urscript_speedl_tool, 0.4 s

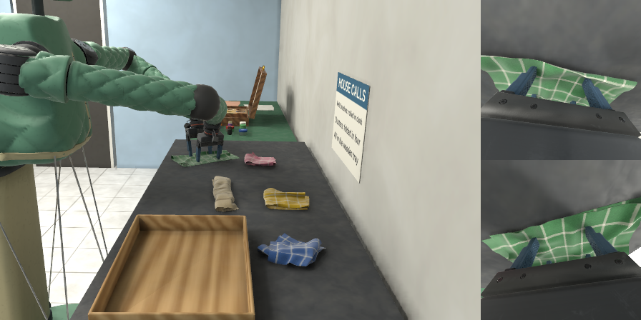R -134 565 1876, -11 97 21, -87 0 -49, 90. L -176 565 1951, 12 97 -21, 87 0 48, 90. Base. Camera 1431, 1 29 96, 100 -2 0

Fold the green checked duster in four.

speedl(in_tool([0.001, -0.007, 0.000, -0.01, -0.01, 0.00]), a=5) # right
rq_move(69) # right
speedl(in_tool([0.001, 0.006, 0.000, 0.00, 0.00, 0.00]), a=5) # left
rq_move(70) # left
set_base([0.000, 0.000, 0.000])
